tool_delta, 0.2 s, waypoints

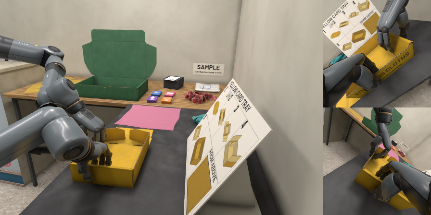R -199 410 534, 0 99 11, 16 -11 98, 33, tips 18 29 123, 26 78 127, 6 78 126, -15 77 123. L -242 407 669, -5 100 0, -98 -5 21, 0, tips 17 -38 123, 24 -52 124, 6 -52 123, -13 -51 120. Base. Camera 444, 0 35 93, 100 -1 0

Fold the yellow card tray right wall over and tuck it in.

R497501503511499500510t499488501i500497497m500501499r500499499 L500500503500500500500t504476490i499513494m500503499r500504498 B500500500
